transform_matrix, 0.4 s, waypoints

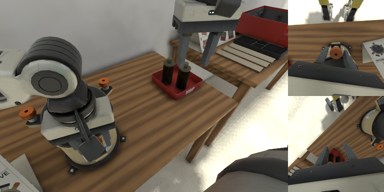R 312 -281 332, 0 0 -100, 36 93 0, 48. L 300 -13 197, 0 0 -100, 15 99 0, 48. Base. Camera 111 -39 506, 62 -34 -70, -48 -88 0
right matrix: -0.932 0.363 -0.004 0.312 0.363 0.932 0.000 -0.281 0.004 -0.002 -1.000 0.332; gripper: 0.048
left matrix: -0.988 0.153 0.002 0.300 0.153 0.988 0.001 -0.013 -0.002 0.001 -1.000 0.197; gripper: 0.048
base: 0.000 0.000 0.000

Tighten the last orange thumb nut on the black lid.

right matrix: -0.932 0.363 -0.005 0.312 0.363 0.932 0.000 -0.281 0.004 -0.001 -1.000 0.332
left matrix: -0.711 -0.703 0.000 0.299 -0.703 0.711 0.002 -0.013 -0.002 0.001 -1.000 0.197
